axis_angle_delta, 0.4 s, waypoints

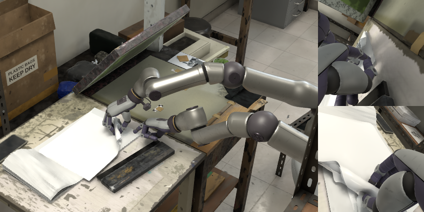R 782 -271 26, 3 4 -100, 100 5 3, 4, tips 18 43 133, 23 63 136, 5 66 136, -13 65 134. L 671 -218 6, 40 10 -91, -70 68 -23, 0, tips 36 -86 104, 29 -125 132, 6 -27 83, -11 -25 77. Camera 771 1292 1321, -7 -80 -60, -100 6 4

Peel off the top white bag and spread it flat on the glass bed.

right position: 0.0 0.1 -0.4; rotation: 0.08 0.99 0.15 0.3; gripper: 1.5; thumb: -0.2 -0.9 0.3; index: 0.0 0.2 0.2; middle: 0.0 0.1 0.2; ring: 0.0 -0.4 -0.1
left position: 0.0 0.1 -0.2; rotation: 0.75 0.66 -0.09 0.4; thumb: 0.1 0.0 0.0; index: 0.0 0.5 0.2; middle: 0.0 0.0 0.0; ring: 0.0 0.0 0.0
